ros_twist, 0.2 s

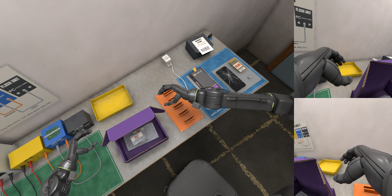R 537 -140 190, 37 74 -56, 93 -27 26, 42, tips 13 12 105, 18 67 106, 3 66 105, -11 67 102, -23 69 92. L 623 198 189, -3 -83 -56, -94 20 -26, 41, tips 13 -13 104, 18 -66 106, 3 -67 105, -11 -67 102, -23 -69 92. Base. Camera 341 44 808, 37 -20 -91, -67 -73 -11

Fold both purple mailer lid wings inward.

right_twist: {linear: {x: 0.007, y: 0.065, z: -0.004}, angular: {x: -0.09, y: 0.00, z: 0.20}}
right_gripper: {position: 0.042}
right_thumb: {thumb_x: 0.000, thumb_y: 0.000, thumb_z: 0.000}
right_index: {index_x: 0.000, index_y: 0.000, index_z: 0.000}
right_middle: {middle_x: 0.000, middle_y: 0.000, middle_z: 0.000}
right_ring: {ring_x: 0.000, ring_y: 0.000, ring_z: 0.000}
right_little: {little_x: 0.000, little_y: 0.000, little_z: 0.000}
left_twist: {linear: {x: -0.026, y: -0.058, z: -0.001}, angular: {x: 0.05, y: -0.06, z: -0.18}}
left_gripper: {position: 0.041}
left_thumb: {thumb_x: 0.000, thumb_y: 0.000, thumb_z: 0.000}
left_index: {index_x: 0.000, index_y: 0.000, index_z: 0.000}
left_middle: {middle_x: 0.000, middle_y: 0.000, middle_z: 0.000}
left_ring: {ring_x: 0.000, ring_y: 0.000, ring_z: 0.000}
left_little: {little_x: 0.000, little_y: 0.000, little_z: 0.000}
cmd_vel: {linear: {x: 0.000, y: 0.000}, angular: {z: 0.00}}
